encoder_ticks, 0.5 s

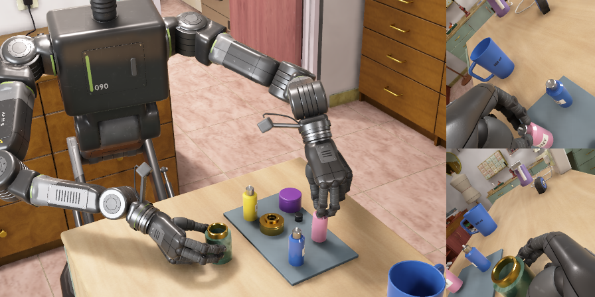R joints 66 18 -67 77 -153 20 -72, 668 87 42, 17 92 -35, 98 -18 0, 49, tips 13 13 124, 23 76 125, 6 76 125, -10 40 63, -21 39 56. L joints 82 36 -50 68 51 -75 21, 704 303 93, 0 0 -100, -100 0 0, 11, tips 15 -33 124, 24 -58 125, 6 -59 125, -10 -40 63, -21 -39 57. Torso joints 178. Camera 1627 -186 841, -83 26 -50, 32 95 -4
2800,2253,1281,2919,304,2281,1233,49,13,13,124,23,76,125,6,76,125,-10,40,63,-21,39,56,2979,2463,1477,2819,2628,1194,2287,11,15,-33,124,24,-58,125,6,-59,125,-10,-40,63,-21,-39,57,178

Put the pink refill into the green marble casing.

2682,2297,1364,3173,180,2449,1280,34,17,25,123,23,70,124,6,70,124,-9,41,57,-21,39,53,3071,2453,1500,2851,2667,1076,2271,0,16,-43,121,23,-52,123,6,-54,123,-10,-40,59,-21,-40,54,178
